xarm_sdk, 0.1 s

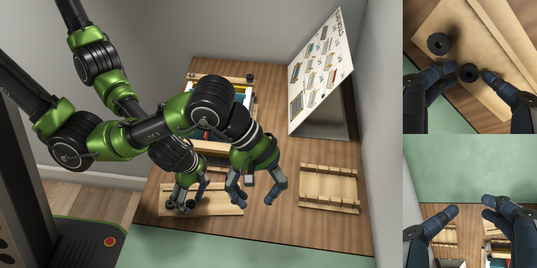R 728 -339 1150, 10 -4 -99, -99 -6 -9, 32, tips 0 -25 145, 12 24 147, -12 24 147. L 557 -142 889, -2 -2 -100, 59 81 -2, 34, tips 0 26 146, 12 -25 147, -12 -25 146. Base. Camera 730 -963 1833, -13 75 -64, 99 17 0
right.set_servo_cartesian([728.1, -338.8, 1149.7, -174.6, -2.6, -87.0])
right.set_gripper_position(213)
right.move_thumb(0.0, -24.7, 145.2)
right.move_index(11.5, 24.2, 146.9)
right.move_middle(-11.5, 23.9, 146.9)
left.set_servo_cartesian([557.1, -142.2, 889.2, -178.7, -0.2, 143.7])
left.set_gripper_position(227)
left.move_thumb(0.0, 25.8, 145.6)
left.move_index(11.5, -25.1, 146.8)
left.move_middle(-11.5, -24.9, 146.3)
base.move(0.0, 0.0, 0.0)

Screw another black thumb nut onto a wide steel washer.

right.set_servo_cartesian([728.0, -338.7, 1149.8, -174.7, -2.6, -87.0])
right.set_gripper_position(215)
right.move_thumb(0.0, -24.3, 145.1)
right.move_index(11.5, 24.0, 146.9)
right.move_middle(-11.5, 24.0, 146.8)
left.set_servo_cartesian([556.6, -142.1, 885.7, -178.4, 0.3, 143.7])
left.set_gripper_position(225)
left.move_thumb(0.0, 25.3, 145.7)
left.move_index(11.5, -25.5, 146.0)
left.move_middle(-11.5, -24.5, 146.2)
base.move(0.1, 0.0, 0.0)
